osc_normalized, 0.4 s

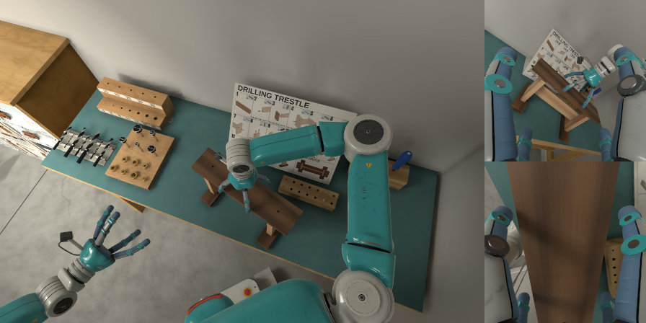R 422 -203 195, 1 0 -100, -30 -95 0, 126, tips 0 -76 121, 77 0 121, 0 76 121, -77 0 121. L 419 132 309, 45 -89 -8, 5 -7 100, 126, tips 0 73 123, 73 0 123, 0 -73 123, -73 0 123. Base. Camera 116 -114 1025, 42 -13 -90, -42 -91 -7

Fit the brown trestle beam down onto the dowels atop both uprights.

[0.003, 0.001, 0.040, 0.000, 0.000, 0.000, -1.00, 0.000, 0.000, 0.000, 0.000, 0.000, 0.000, 0.000, -0.008, -0.003, 0.000, 0.000, 0.000, 0.000, 0.000, 0.000, 0.000, 0.000, 0.000, -1.00, 0.000, 0.000, 0.000, 0.000, 0.000, 0.000, 0.000, 0.000, 0.000, 0.000, 0.000, 0.000, 0.000, 0.000, 0.000]
